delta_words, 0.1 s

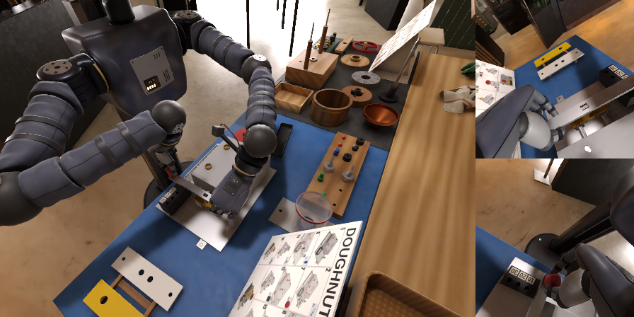R -227 507 410, 15 98 -15, -78 21 59, 8, tips 15 31 124, 16 63 125, 7 45 62, -11 43 56, -22 42 51. L -70 533 306, -15 98 16, 57 -5 82, 8, tips 15 -31 124, 15 -63 125, 7 -45 63, -11 -42 56, -22 -42 51. Base. Camera 625, -4 75 66, 100 5 0

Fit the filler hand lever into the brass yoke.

R down 4 tipaway 0 close 8t504529487i503477491m500500500r500500500l500500500 L down 5 close 8t503487496i502512496m500500501r500500500l501501501 B500500500
